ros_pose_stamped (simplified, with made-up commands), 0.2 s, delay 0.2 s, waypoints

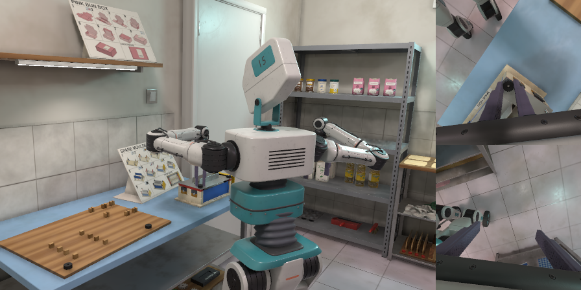R 220 -439 172, 0 0 -100, 0 -100 0, 128. L 473 84 117, 0 0 -100, 34 94 0, 24. Base. Camera -1027 819 635, 86 -47 -19, -48 -88 3
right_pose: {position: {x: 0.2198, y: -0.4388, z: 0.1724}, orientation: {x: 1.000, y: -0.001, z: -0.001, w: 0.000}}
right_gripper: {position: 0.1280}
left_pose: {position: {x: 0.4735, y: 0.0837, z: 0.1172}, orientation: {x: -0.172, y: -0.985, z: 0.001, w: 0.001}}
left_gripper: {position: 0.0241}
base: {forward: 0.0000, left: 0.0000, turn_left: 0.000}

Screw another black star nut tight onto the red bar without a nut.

right_pose: {position: {x: 0.2201, y: -0.4392, z: 0.1718}, orientation: {x: 1.000, y: -0.001, z: 0.000, w: 0.000}}
left_pose: {position: {x: 0.4736, y: 0.0827, z: 0.1152}, orientation: {x: -0.407, y: -0.913, z: 0.001, w: 0.001}}
left_gripper: {position: 0.0003}
base: {forward: -0.0008, left: -0.0001, turn_left: 0.000}
